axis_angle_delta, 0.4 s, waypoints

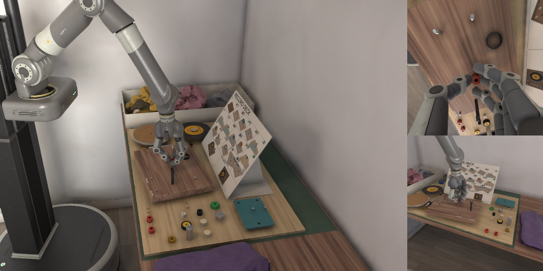R 601 -93 103, 9 0 -100, 100 1 9, 15, tips 0 -18 175, 30 4 176, 0 21 179, -30 4 176. Base. Camera 763 -1380 959, -3 87 -50, 100 5 3

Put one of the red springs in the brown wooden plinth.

position: 0.0 0.0 -1.1; gripper: 0.1; thumb: 0.0 0.7 -0.3; index: 0.0 0.0 0.0; middle: 0.0 -1.3 -0.5; ring: 0.0 0.0 0.0
